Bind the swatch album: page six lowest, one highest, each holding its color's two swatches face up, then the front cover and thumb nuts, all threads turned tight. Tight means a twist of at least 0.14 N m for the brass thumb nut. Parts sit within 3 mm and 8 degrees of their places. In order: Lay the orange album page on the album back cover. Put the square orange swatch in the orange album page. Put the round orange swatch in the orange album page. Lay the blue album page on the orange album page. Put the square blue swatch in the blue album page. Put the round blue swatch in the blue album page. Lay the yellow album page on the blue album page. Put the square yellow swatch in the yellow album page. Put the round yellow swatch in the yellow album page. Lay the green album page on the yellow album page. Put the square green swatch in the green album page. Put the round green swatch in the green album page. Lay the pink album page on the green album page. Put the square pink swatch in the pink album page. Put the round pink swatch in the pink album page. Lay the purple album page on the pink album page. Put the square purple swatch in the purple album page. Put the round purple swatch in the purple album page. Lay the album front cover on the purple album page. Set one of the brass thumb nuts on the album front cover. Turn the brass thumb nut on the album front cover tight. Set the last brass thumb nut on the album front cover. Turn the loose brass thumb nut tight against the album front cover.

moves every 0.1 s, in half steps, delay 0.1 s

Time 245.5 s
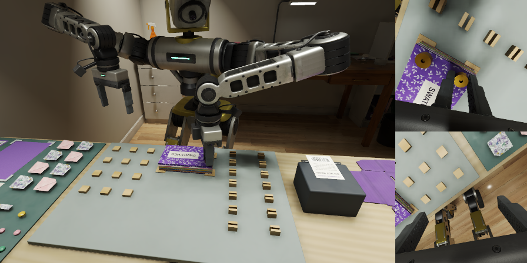C530 R429576420500600500415500553110e375511467 L503603383500600500518500402021e572529387

hold
hold
L500492500
L500478500
L503464499500492500500
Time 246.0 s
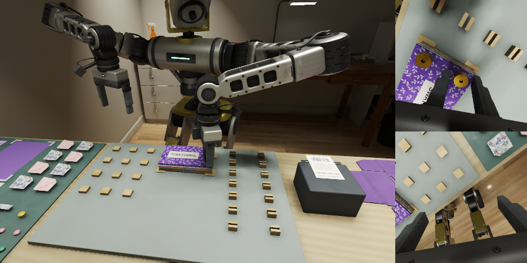C530 R429576420500600500415500553110e375511467 L503602383500600500518500402034e573529387

L509450500500478500500
L525438499500466500540
L549432499500462500540
L571438500500462500540
L586450501501462498536
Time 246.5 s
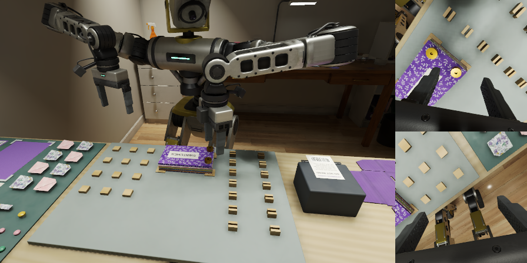C530 R429576420500600500415500553110e375511467 L513585383499600500546500411090e584527396

L593460500501462498500
L596464499500462500500
L594464498500462500500
L587466499501462498500
L573472500501462498500
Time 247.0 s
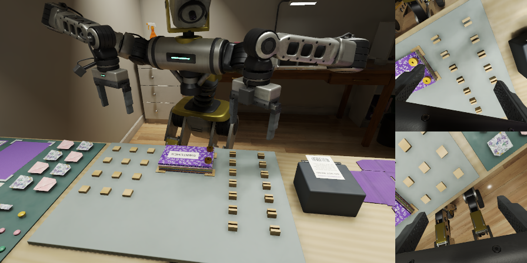C530 R429576420500600500415500553110e375511467 L536575383499600500572501431110e601539413

L554480499501462498500
L531488499501472498500
L512496499501486498500
hold
hold
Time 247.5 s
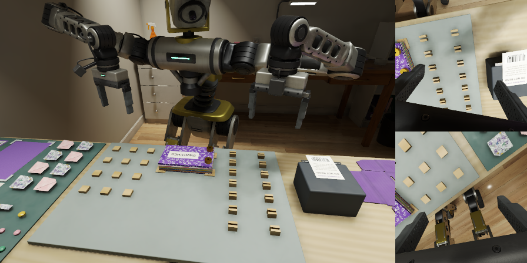C530 R429576420500600500415500553110e375511467 L546571383500600500587500451110e604542417

hold
hold
hold
hold
hold
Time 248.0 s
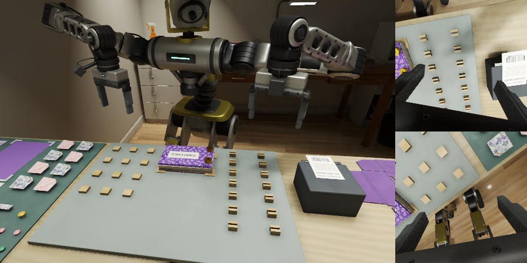C530 R429576420500600500415500553110e375511467 L546571383500600500587500450110e604542417

hold
hold
hold
hold
hold
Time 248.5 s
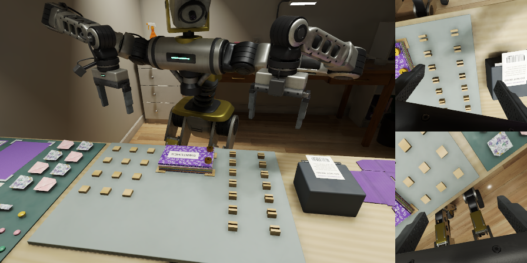C530 R429576420500600500415500553110e375511467 L546571383500600500587500450110e604542417

done
